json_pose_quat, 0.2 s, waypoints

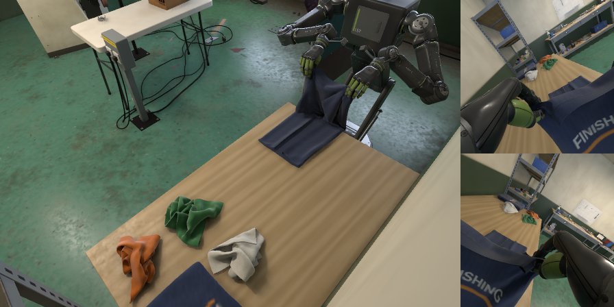R 495 -52 1036, 38 14 -91, 92 -1 39, 0, tips 16 38 126, 21 53 126, 9 53 127, -12 47 122, -27 49 109. L 493 164 1036, 39 -15 -91, -92 1 -39, 0, tips 16 -37 125, 21 -53 126, 6 -52 127, -12 -47 122, -27 -49 109. Base. Camera 1571 573 1849, -43 -50 -76, -72 69 -5
{"right": {"position": [0.495, -0.052, 1.036], "rotation": [0.089, 0.685, 0.698, 0.190], "gripper": 0.000, "thumb": [0.016, 0.038, 0.126], "index": [0.021, 0.053, 0.126], "middle": [0.009, 0.053, 0.127], "ring": [-0.012, 0.047, 0.122], "little": [-0.027, 0.049, 0.109]}, "left": {"position": [0.493, 0.164, 1.036], "rotation": [0.091, -0.678, 0.704, -0.191], "gripper": 0.000, "thumb": [0.016, -0.037, 0.125], "index": [0.021, -0.053, 0.126], "middle": [0.006, -0.052, 0.127], "ring": [-0.012, -0.047, 0.122], "little": [-0.027, -0.049, 0.109]}, "base": [0.000, 0.000, 0.000]}

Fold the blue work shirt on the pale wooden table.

{"right": {"position": [0.494, -0.052, 1.036], "rotation": [0.090, 0.684, 0.698, 0.190], "thumb": [0.020, 0.077, 0.106], "index": [0.019, 0.032, 0.116], "middle": [0.005, 0.038, 0.120], "ring": [-0.012, 0.048, 0.122], "little": [-0.027, 0.048, 0.109]}, "left": {"position": [0.493, 0.165, 1.036], "gripper": 0.001, "thumb": [0.019, -0.073, 0.107], "index": [0.019, -0.033, 0.117], "middle": [0.005, -0.039, 0.120]}, "base": [0.030, 0.000, 0.000]}
